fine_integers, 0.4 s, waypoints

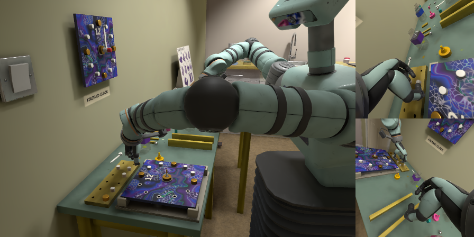R 417 -208 138, -7 25 -97, 96 29 0, 16, tips 13 19 90, 14 60 91, 5 36 62. L 610 38 39, -1 0 -100, -56 83 0, 10, tips 15 -23 90, 15 -55 91, 6 -37 62. Base. Camera 399 702 430, 9 -94 -34, -100 -10 -1
41726,-20833,13805,-17413,-23489,-2286,1606,1348,1936,9010,1390,5970,9150,531,3634,6221,60977,3801,3874,9162,-29984,-21,1021,1460,-2306,9033,1488,-5482,9149,561,-3692,6223,0,0,0

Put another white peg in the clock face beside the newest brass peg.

41691,-20890,13792,-17399,-23483,-2299,1605,1339,1932,9009,1379,5974,9144,534,3651,6154,63008,3012,285,8656,-30210,-15,1049,1454,-2300,9027,1488,-5568,9149,562,-3702,6224,-1,-7,-1
